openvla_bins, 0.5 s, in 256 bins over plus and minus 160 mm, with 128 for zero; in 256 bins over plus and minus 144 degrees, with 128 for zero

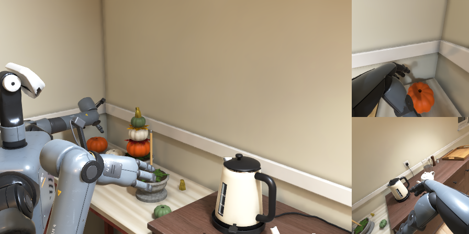R -119 132 1027, 0 26 97, 99 13 -4, 96, tips 17 -13 122, 29 106 123, 6 107 125, -18 107 121. L -420 58 2142, 31 72 61, 75 20 -62, 96, tips 17 20 118, 30 -114 119, 6 -115 120, -19 -115 116. Base. Camera 833, 1 -96 -29

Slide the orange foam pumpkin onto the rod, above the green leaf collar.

128 128 128 128 128 128 255 128 128 128 128 128 128 128 128 128 128 128 128 123 158 155 128 116 124 255 128 128 128 128 128 128 128 128 128 128 128 128 128 128 128
